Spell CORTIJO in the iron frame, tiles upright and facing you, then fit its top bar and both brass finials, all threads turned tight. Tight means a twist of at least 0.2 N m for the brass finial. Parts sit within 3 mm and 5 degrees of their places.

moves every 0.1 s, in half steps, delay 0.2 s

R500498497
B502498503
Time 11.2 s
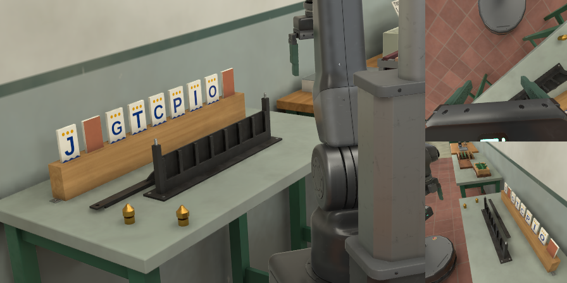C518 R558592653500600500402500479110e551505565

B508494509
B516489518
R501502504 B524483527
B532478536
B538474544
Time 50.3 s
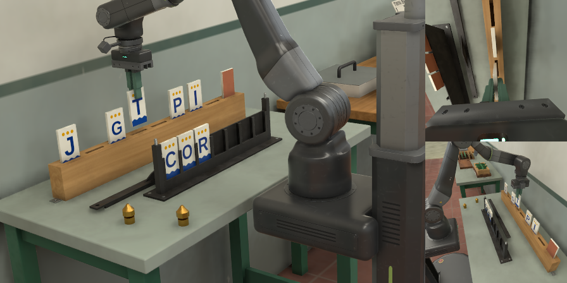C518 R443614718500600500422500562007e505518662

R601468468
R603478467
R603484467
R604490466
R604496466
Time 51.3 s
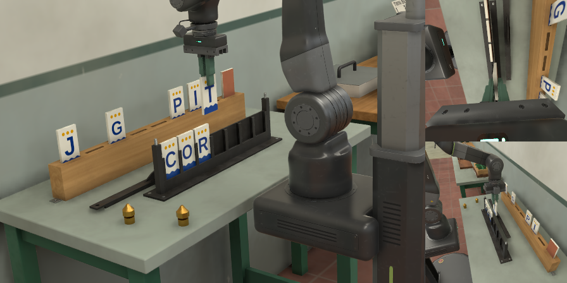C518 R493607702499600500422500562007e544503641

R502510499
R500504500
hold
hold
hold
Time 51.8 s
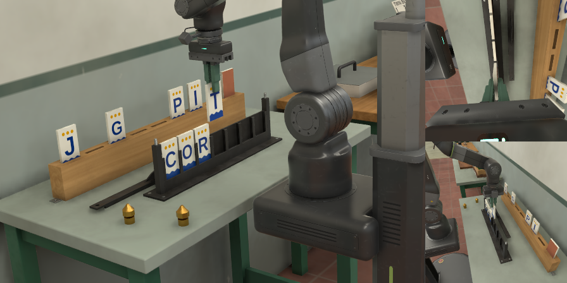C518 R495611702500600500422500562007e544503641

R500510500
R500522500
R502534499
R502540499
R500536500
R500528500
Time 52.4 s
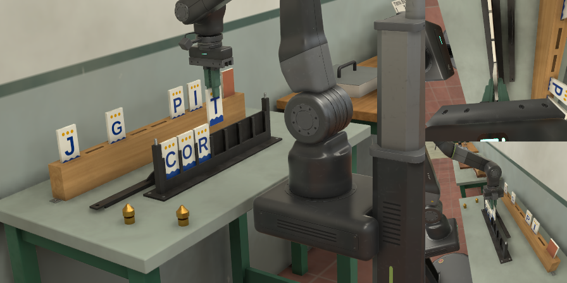C518 R495616702500600500422500562007e542503643

R502532499
R500544500
R500554500
R502556499
R502542499
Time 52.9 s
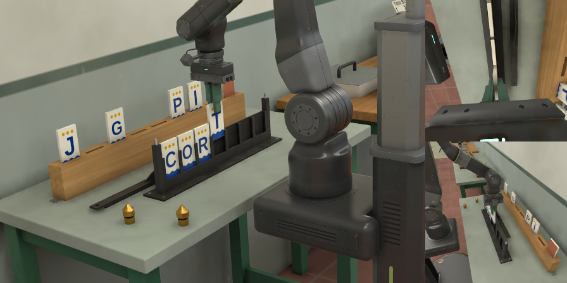C518 R495626702500600500422500562007e536505648

R502526499
R500514500
R500508500
hold
hold
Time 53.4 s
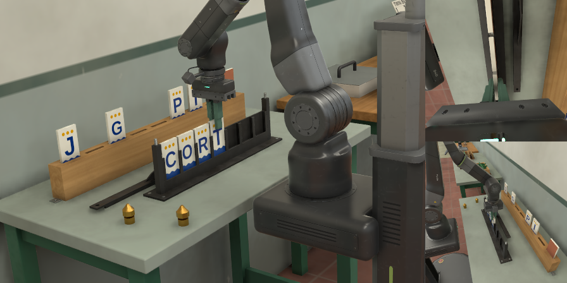C518 R495637702500600500422500562007e529507653

hold
R500500500500502500523
hold
hold
hold
R502498499
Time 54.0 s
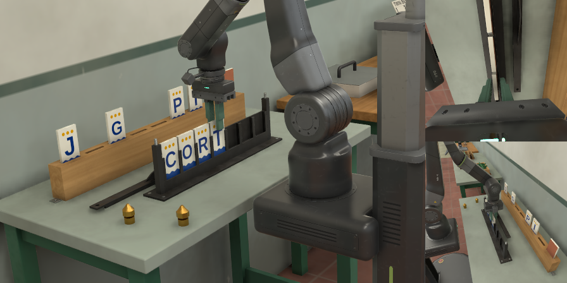C518 R495637702500600500422500563028e529507654

R502488499
R502472499
R501448504
R497428515
R492424540
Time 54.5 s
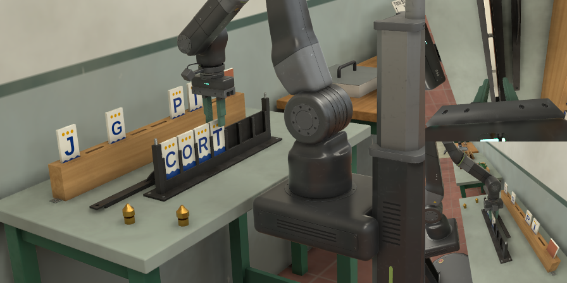C518 R495633702500600500422500563030e531506652

R485432567
R479446585
R478456593
R479466597
R478472599
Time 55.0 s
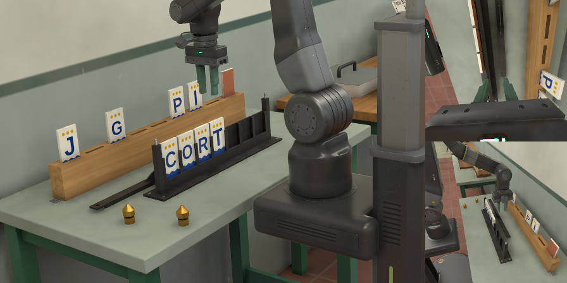C518 R491615718500600500422500563030e534505652

R476478600
R476484600
R478492602
R479502600
R478520596
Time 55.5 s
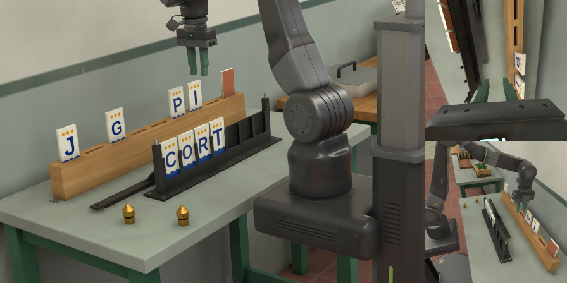C518 R485609745500600499422501563030e525512668

R480536586
R488554554
R495564522
R500552503
R500532497
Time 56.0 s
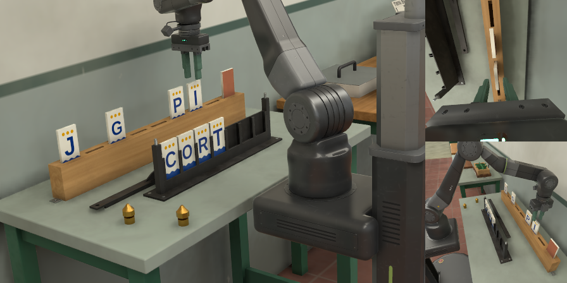C518 R480619767500600499422501563030e516525687

R502518496
R500508497
hold
hold
R500498497
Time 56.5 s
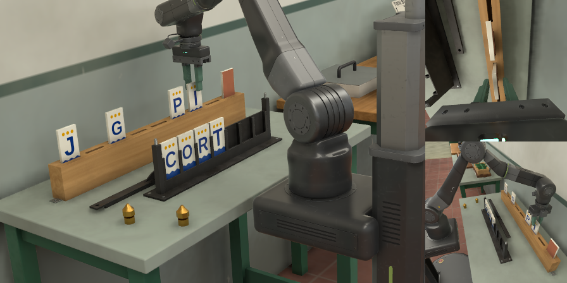C518 R480626767500600500422500563030e514527690

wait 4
R502498496
hold
hold
R500498497
hold
R500498497500498500476
hold
hold
hold
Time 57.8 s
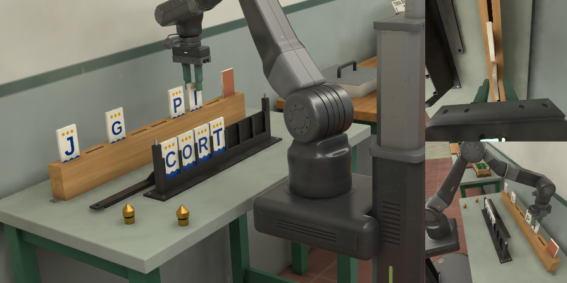C518 R480626767500600500422500563030e514527690

hold
hold
R500490497
R500478497
R502460496
R503440495
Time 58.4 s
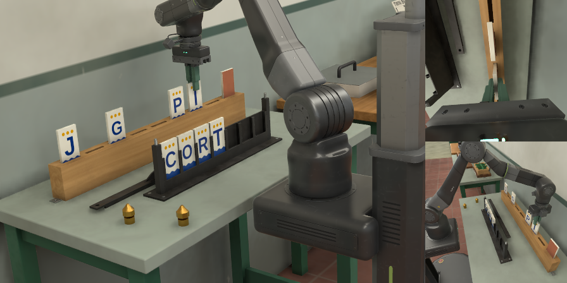C518 R480625767500600500422500562007e514527690

R512432474
R528438440
R541452414
R545464403
R545474401
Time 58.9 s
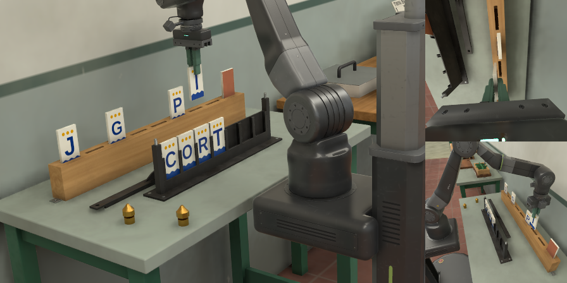C518 R483611761500600500422500562007e519520681

R546480399
R549486400
R549492400
R545502403
R541512412
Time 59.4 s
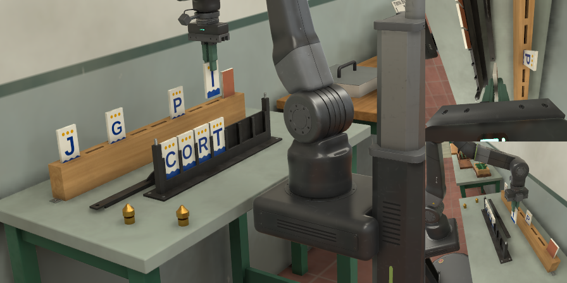C518 R495605734500600500422500562007e534507659

R532520432
R519526461
R507524484
R502516496
R502508499
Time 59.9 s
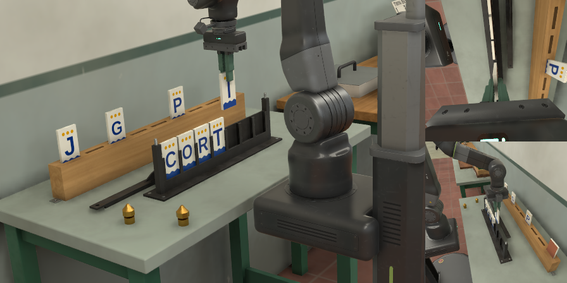C518 R505609714500600500422500562007e544503645

hold
hold
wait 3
R500500500
hold
hold
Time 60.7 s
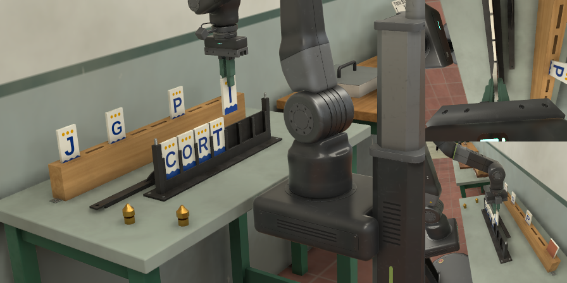C518 R505611714500600500422500562007e543503646

R500498500
hold
R499500498
R499510498
R502522499
R502534499
R500540500
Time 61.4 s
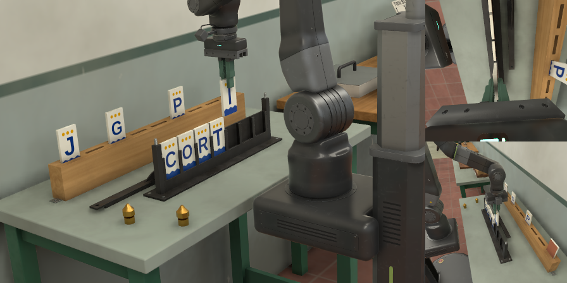C518 R505613714500600500422500562007e543503646

R500536500
R502528499
R502532499
R500544500
R500554500
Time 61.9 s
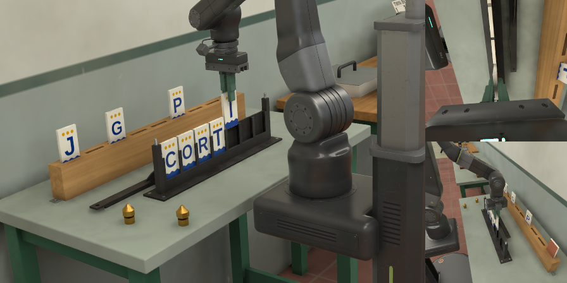C518 R505622714500600500422500562007e539505651

R502554499
R502542499
R499528498
R499516498
R500506500
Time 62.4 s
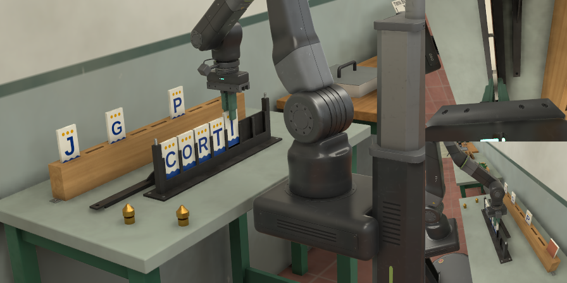C518 R505635714500600500422500562007e532507658

R500502500
hold
hold
R500500500500500500523
hold
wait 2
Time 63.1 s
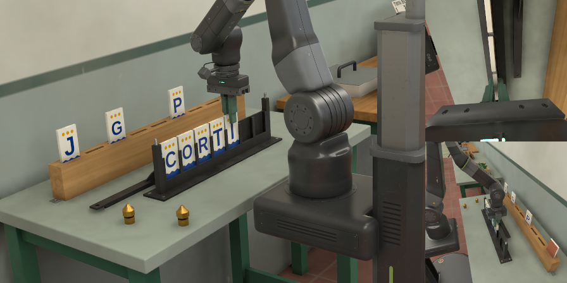C518 R505637714500600499422501562009e531508660

hold
hold
R500494497
R500482497
R497462497
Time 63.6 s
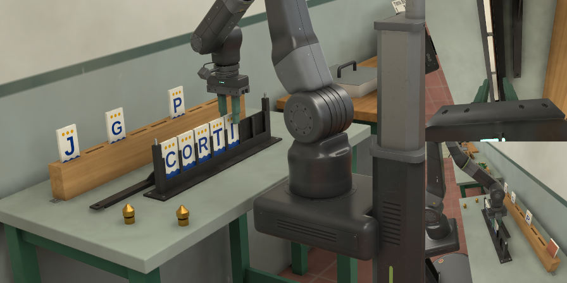C518 R505637714500600499422500562030e531508660

R492438494
R473428486
R443434475
R421446467
R413454463
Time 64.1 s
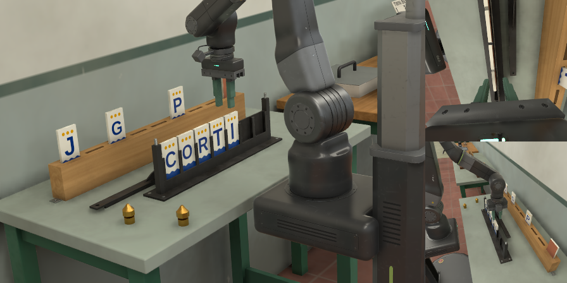C518 R501623712500600500422500562030e536505653

R410462460
R409468459
R407472460
R407474460
R406478458
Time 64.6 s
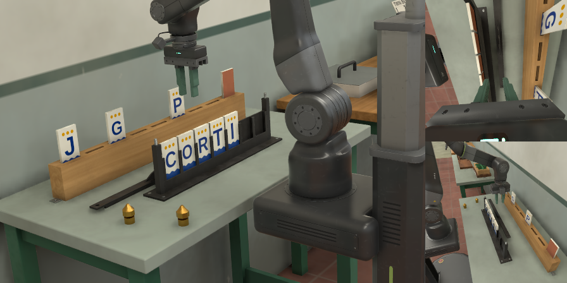C518 R476612702501600500422501562030e533505647

R406480458
R406484458
R406486458
R406488458
R404490460501500502500
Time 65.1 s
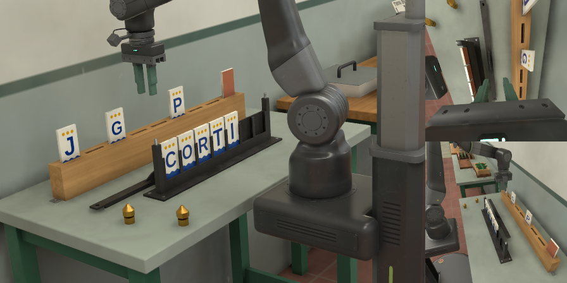C518 R450607691501600500422501562030e522508646

R406494458
R406498458
R407504460
R407512460
R411526462
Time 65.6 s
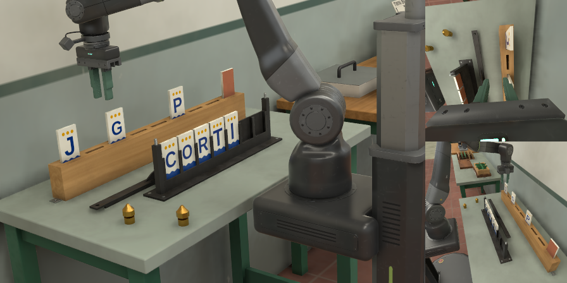C518 R424606680501600501422500563030e505514645

R419542465
R440556474
R470566486
R495560497
R503542500
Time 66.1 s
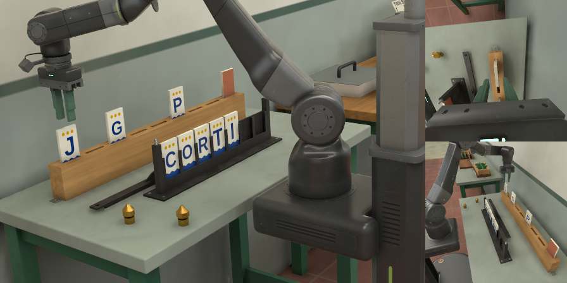C518 R403617671501600500422500563030e487526643

R503524500
R503512500
R503504500
hold
hold
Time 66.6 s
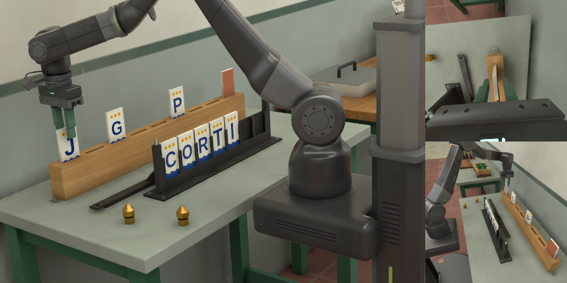C518 R403626670500600500422500562030e483529643

hold
hold
R504498502
R505496503
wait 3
R503498500500500500476
hold
hold
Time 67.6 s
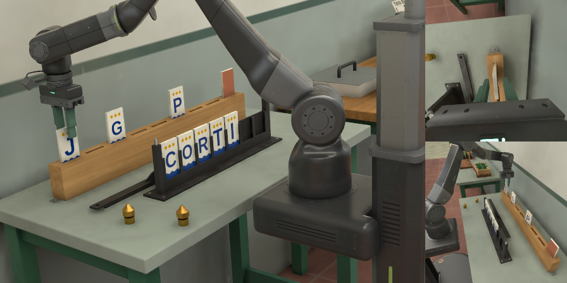C518 R403626671500600500422500563030e483529643

hold
hold
hold
R503492500
R503480500
R506462501
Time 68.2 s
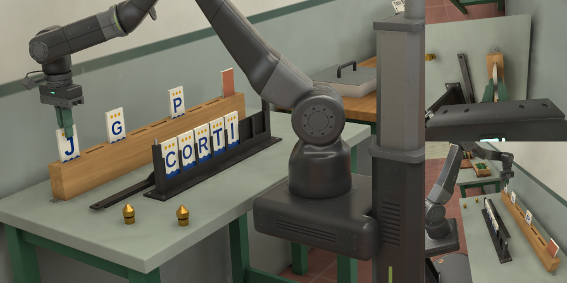C518 R403625671500600500422500563007e483529643

R507444502
R527438511
R559446527
R583460541
R592468546
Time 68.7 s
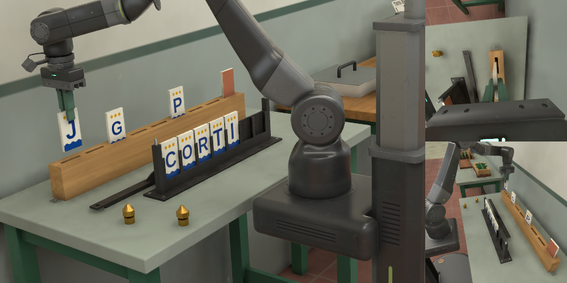C518 R407614673500600500422500562007e488525643

R595474546
R597478545
R596482547
R596484547
R598484546
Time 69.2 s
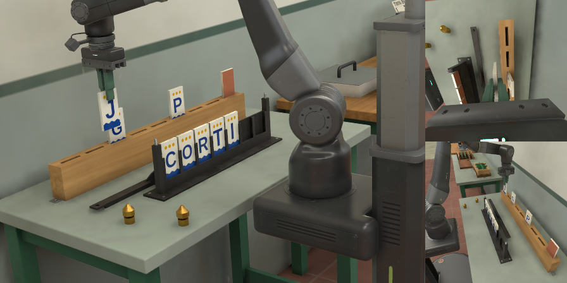C518 R431607685500600500422500562007e507514646

R598486546
R598488546
R598488546
R598490546
R595492546
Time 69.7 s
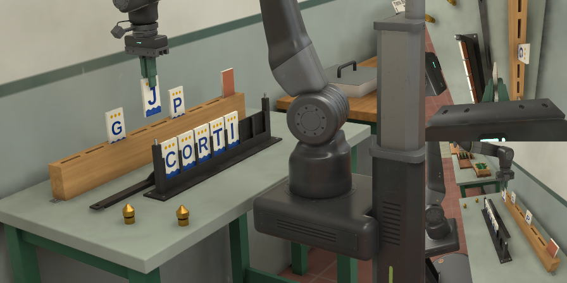C518 R458603698500600500422500562007e524507647

R595494546
R596496547
R596498547
R596500547
R595504546
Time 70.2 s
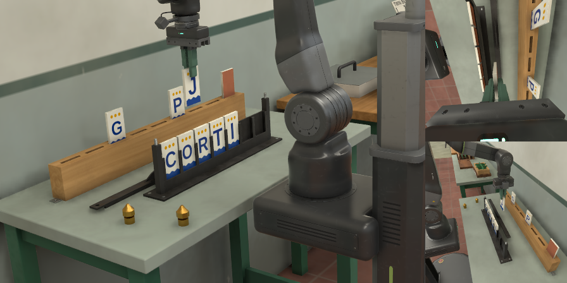C518 R484602711500600500422500562007e537504646

R595508546
R591514544
R582522539
R558528530
R532528517
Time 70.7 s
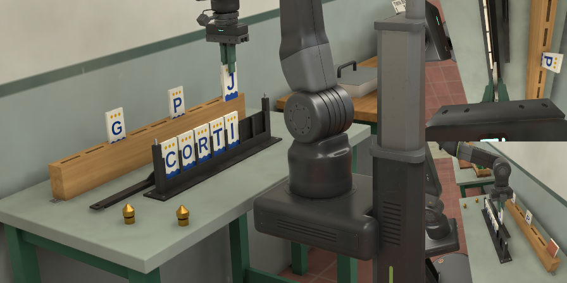C518 R509605723500600500422500562007e543504648

R514524507
R506514501
R502506499
hold
hold
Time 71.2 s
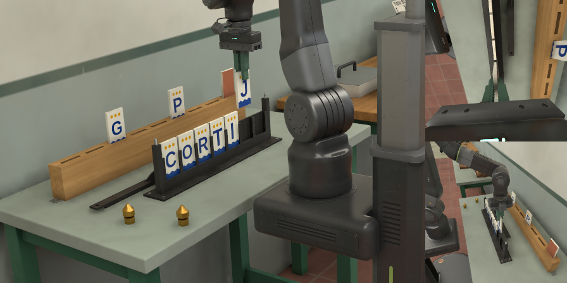C518 R515611727500600500422500562007e542504652

hold
hold
hold
R497500497
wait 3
R500510500
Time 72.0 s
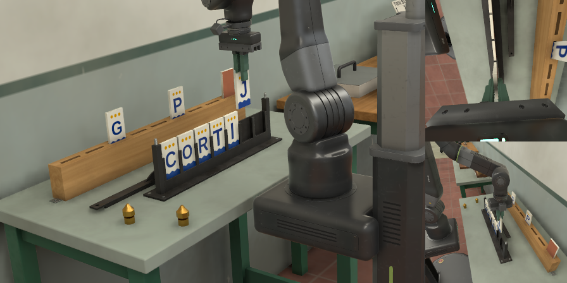C518 R515611726500600500422500562007e542504652

R500522500
R500534500
R502540499
R502536499
R500528497
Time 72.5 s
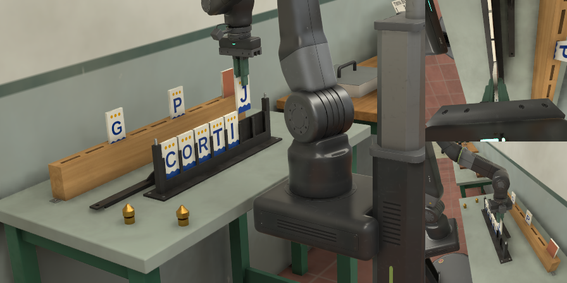C518 R515616727500600500422500562007e541505654

R499532498
R499542498
R502554499
R502556499
R502544499
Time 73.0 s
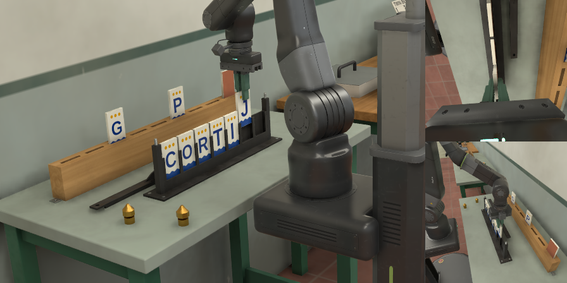C518 R515626727500600500422500562007e537507660

R500528497
R499514498
R500506497
hold
hold
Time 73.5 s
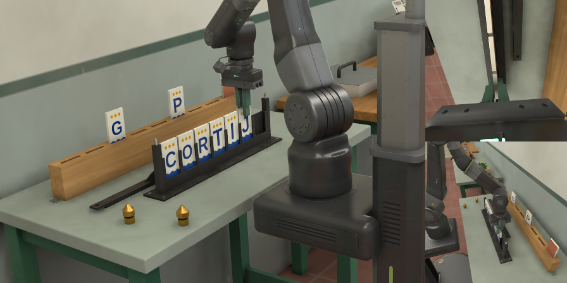C518 R515636727500600500422500563007e533509667

R500500500
hold
R502500499500500500523
hold
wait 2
R499496498
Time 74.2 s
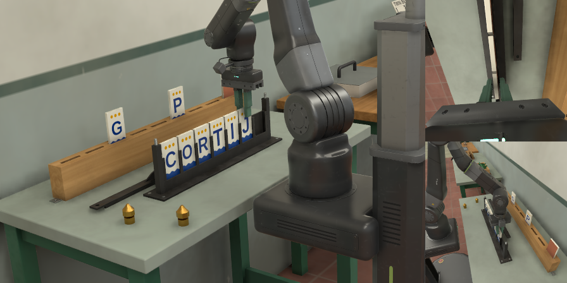C518 R515637727500600500422500562026e533510667

R499486498
R500470500
R501444507
R498424520
R494424546
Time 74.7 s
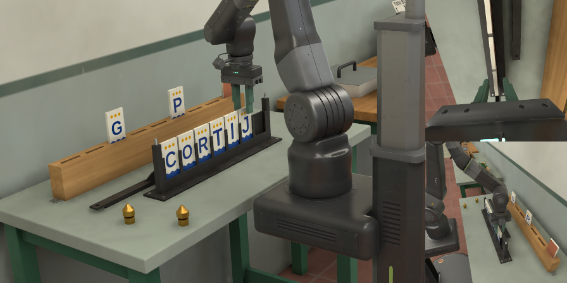C518 R515632727500600500422500562030e534509665

R490434576
R487448594
R488458601
R487468604
R487474604
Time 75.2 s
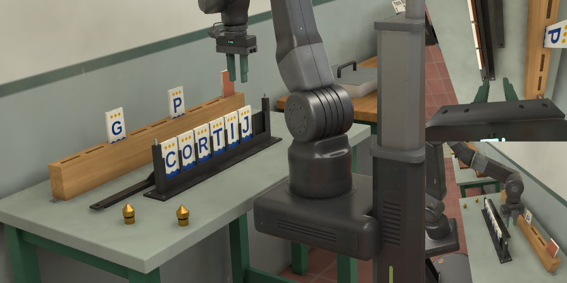C518 R513615745500600500422500563030e536509666

R486480605
R487484607
R487492607
R487500607
R487514604
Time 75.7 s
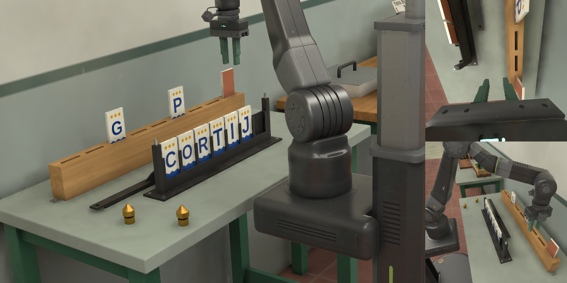C518 R509609774500600500422500563030e530519687

R488530595
R491552564
R494566531
R498554507
R500536500
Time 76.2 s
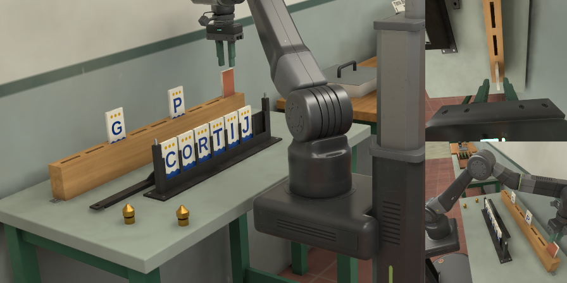C518 R506618798500600499422501563030e524538708

R500518497
R500510497
hold
hold
hold
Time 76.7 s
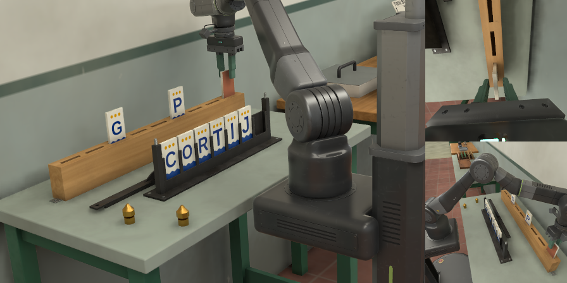C518 R506626799500600500422500563030e523542711

hold
hold
R499496496
hold
hold
hold
R500498497500500500476
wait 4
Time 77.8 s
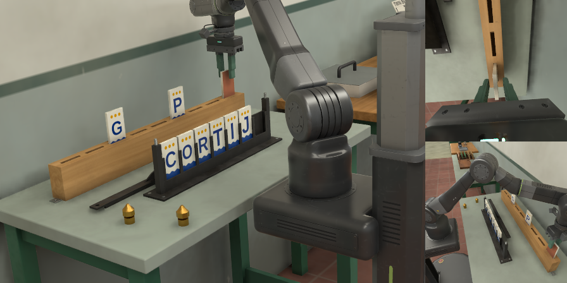C518 R505626798500600500422500563030e523541711

hold
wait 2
R502490496
R502478496
R502460496
R501442494
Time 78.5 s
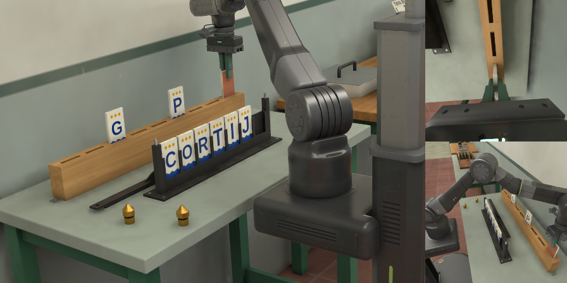C518 R506625798500600500422500562007e523541710

R506436479500482500500
R514440454500454500500
R518454441500432500500
R517466442500418500500
R515478446500414500500
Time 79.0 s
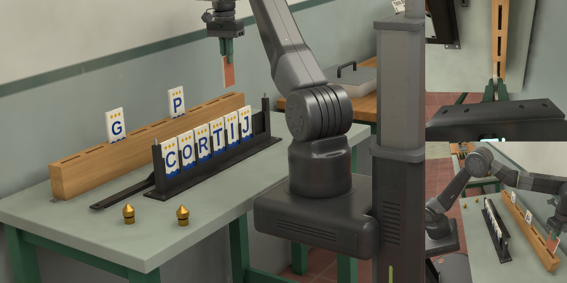C518 R507612794500600500413500549007e525534704

R516482448500412500500
R516482448500412500500
R516484448499414498500
R516486448499414498500
R516486448500412500500
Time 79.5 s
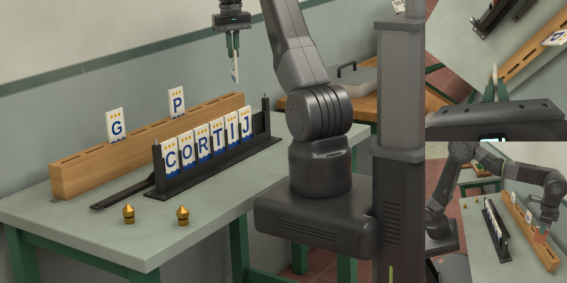C518 R512606780500600501404500472007e530522692

R515486446500412500500
R517490445500412500500
R516492448500412500500
R518492446500412500500
R517494445500414500500
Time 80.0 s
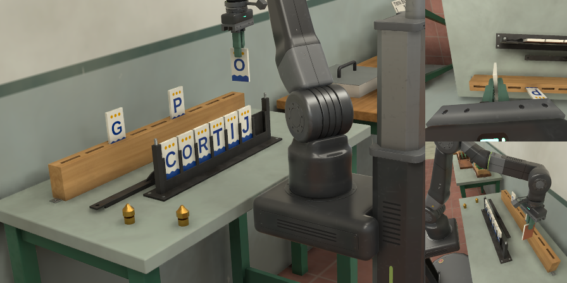C518 R516603766500600500455500411007e534514680

R517496445500414500500
R517500445500412500500
R517502445500412500500
R518510443499418498500
R520522439500430500500
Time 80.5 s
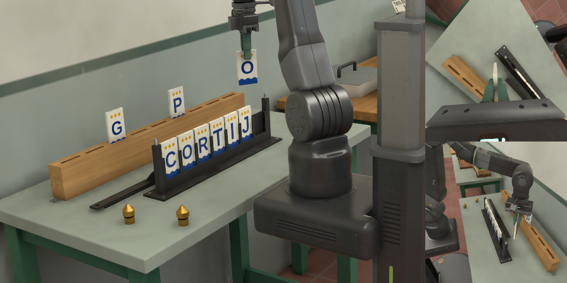C518 R520602752499600500534500406007e539509668

R516530448500452500500
R509532467500476500500
R503526487
R500516497
R500506497
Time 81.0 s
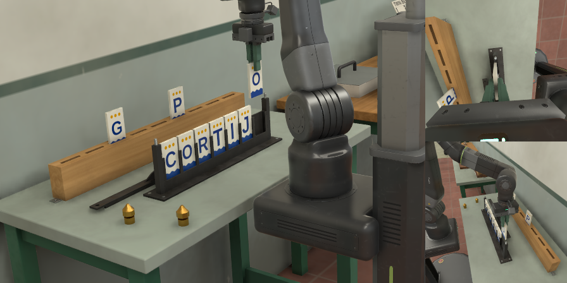C518 R525608739500600500578500437007e542506659

R500502497
hold
hold
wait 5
R502510499
R502522499
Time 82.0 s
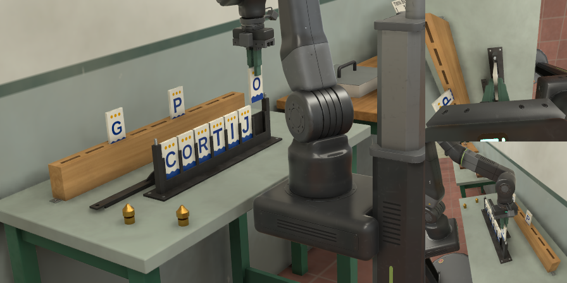C518 R525611738500600500578500437007e542506660

R500536500
R500542497
R500536497
R500526497
R499530498
